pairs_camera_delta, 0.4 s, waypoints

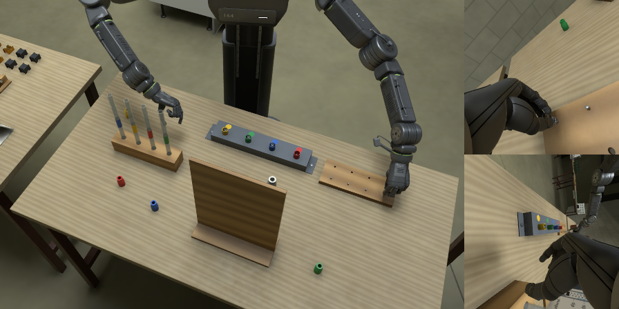R -208 -114 1516, 7 92 38, 99 -10 8, 26, tips 13 13 104, 12 66 105, 6 37 62, -8 34 56, -18 33 50. L 503 115 1418, 0 57 82, 14 -81 57, 5, tips 13 -30 105, 20 -47 106, 5 -48 106, -8 -34 55, -18 -33 50. Base. Camera 1287, 0 -57 -82

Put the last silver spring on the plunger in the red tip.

R: position x=+0 y=+0 z=+0 grip=-1 thumb thumb_x=+0 thumb_y=+0 thumb_z=+0 index index_x=+0 index_y=+0 index_z=+0 middle middle_x=+0 middle_y=+0 middle_z=+0 ring ring_x=+0 ring_y=+0 ring_z=+0 little little_x=+0 little_y=+0 little_z=+0 | L: position x=-55 y=-50 z=-19 rotation rx=+0.0 ry=+8.4 rz=+11.8 grip=-5 thumb thumb_x=+0 thumb_y=-8 thumb_z=-3 index index_x=-1 index_y=+4 index_z=-2 middle middle_x=+0 middle_y=+4 middle_z=-2 ring ring_x=+0 ring_y=+0 ring_z=-3 little little_x=+1 little_y=+0 little_z=-3 | base forward=+0 left=+0 turn_left=+0.0
